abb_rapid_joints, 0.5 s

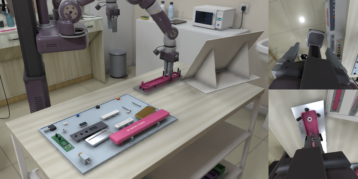R joints 8 55 31 55 0 39 -30, 545 -256 50, 0 0 -100, 38 -93 0, 13. L joints -16 9 16 126 0 28 16, 333 108 235, 0 0 -100, 0 -100 0, 94. Torso joints 814. Base. Camera -70 -1414 572, 30 85 -43, 94 -34 0
T_ROB_R: MoveAbsJ [7.8,55.4,30.7,55.1,0.1,39.0,-30.1], vmax, fine, tool0;
T_ROB_R: g_MoveTo 12.7;
T_ROB_L: MoveAbsJ [-16.5,9.3,16.4,126.4,0.0,27.9,16.5], vmax, fine, tool0;
T_ROB_L: g_MoveTo 94.0;
Set_torso [814.5];
Set_base [0.0,0.0,0.0];

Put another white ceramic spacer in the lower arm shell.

T_ROB_R: MoveAbsJ [7.5,59.6,29.5,52.1,0.1,39.0,-29.8], vmax, fine, tool0;
T_ROB_R: g_MoveTo 0.0;
T_ROB_L: MoveAbsJ [-16.5,10.2,16.6,126.6,0.0,26.6,16.5], vmax, fine, tool0;
Set_torso [820.6];
